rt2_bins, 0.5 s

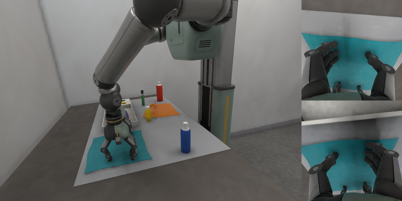R 485 84 18, -1 0 -100, -100 1 1, 68, tips 0 -44 145, 23 43 147, 0 41 147, -23 41 147. L 486 261 18, -1 0 -100, 100 -1 -1, 68, tips 0 45 145, 23 -43 147, 0 -42 146, -23 -43 147. Base. Camera 458 780 394, -20 -93 -30, -97 23 -8

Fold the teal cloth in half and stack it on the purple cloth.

0 128 128 128 127 129 128 190 128 135 127 128 120 127 128 120 127 128 120 127 128 128 129 128 130 129 188 128 121 127 128 135 128 128 136 127 128 136 127 128 128 128
